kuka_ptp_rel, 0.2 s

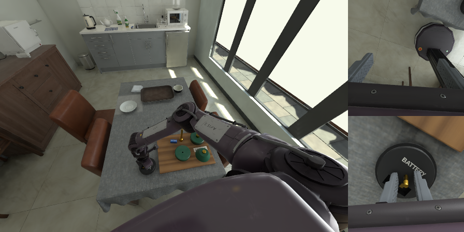R joints 70 -1 -121 63 -53 -5 -129, 435 13 31, 0 1 -100, -96 -28 0, 26. L joints 24 145 -7 119 -84 55 106, 292 416 578, 0 0 -100, 0 -100 0, 110. Torso joints 852. Base. Head -26 49. Camera 126 -31 808, 59 -29 -75, -43 -90 0

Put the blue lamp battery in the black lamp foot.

R: PTP_REL {A1 1.88, A2 1.22, A3 1.05, A4 3.10, A5 -1.52, A6 -0.24, A7 1.40}
L: PTP_REL {A1 -0.05, A2 -0.01, A3 0.02, A4 -0.01, A5 0.02, A6 -0.01, A7 0.03}
